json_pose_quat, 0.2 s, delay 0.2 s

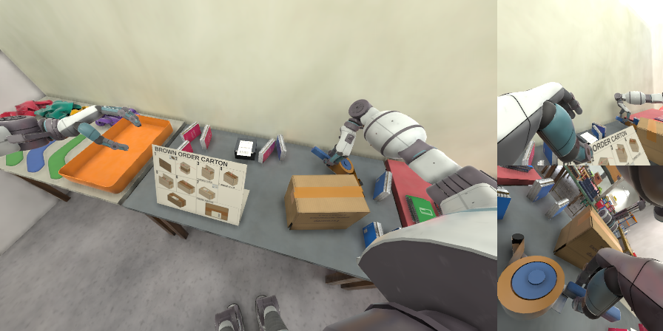R 554 -549 122, 20 27 -94, -82 57 -1, 16, tips 21 37 153, 31 74 154, 7 72 150. L 647 269 385, -20 -75 -63, -63 59 -50, 70, tips 21 -13 154, 30 -103 154, 6 -103 155. Base. Head -14 52. Camera 119 -19 769, 60 -15 -78, -25 -97 0
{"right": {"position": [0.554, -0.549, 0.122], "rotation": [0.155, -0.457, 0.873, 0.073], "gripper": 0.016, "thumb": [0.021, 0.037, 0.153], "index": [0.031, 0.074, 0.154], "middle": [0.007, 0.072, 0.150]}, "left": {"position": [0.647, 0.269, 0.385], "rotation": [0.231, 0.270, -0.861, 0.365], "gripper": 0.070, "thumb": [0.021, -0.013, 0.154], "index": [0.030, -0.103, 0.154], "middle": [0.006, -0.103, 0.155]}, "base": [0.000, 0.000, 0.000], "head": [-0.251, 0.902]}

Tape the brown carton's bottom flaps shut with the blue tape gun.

{"right": {"position": [0.556, -0.547, 0.064], "rotation": [0.047, -0.464, 0.884, 0.020], "gripper": 0.001, "thumb": [0.021, 0.065, 0.143], "index": [0.030, 0.063, 0.150], "middle": [0.007, 0.062, 0.146]}, "left": {"position": [0.646, 0.269, 0.386], "thumb": [0.021, -0.012, 0.153]}, "head": [-0.253, 0.902]}
